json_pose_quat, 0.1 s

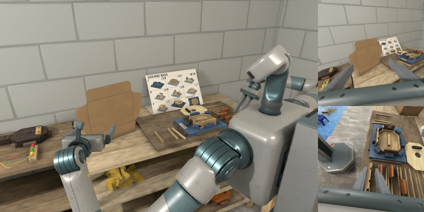R 454 -468 107, 15 55 -82, 97 -25 0, 28. L 511 433 289, 77 -61 -17, -62 -79 3, 128. Base. Camera -262 704 737, 72 -55 -41, -61 -79 -2
{"right": {"position": [0.454, -0.468, 0.107], "rotation": [0.180, -0.756, -0.584, -0.236], "gripper": 0.028}, "left": {"position": [0.511, 0.433, 0.289], "rotation": [0.220, 0.726, -0.243, 0.604], "gripper": 0.128}, "base": [0.000, 0.000, 0.000]}

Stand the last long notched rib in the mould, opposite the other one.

{"right": {"position": [0.453, -0.471, 0.099], "rotation": [0.178, -0.756, -0.584, -0.234]}}
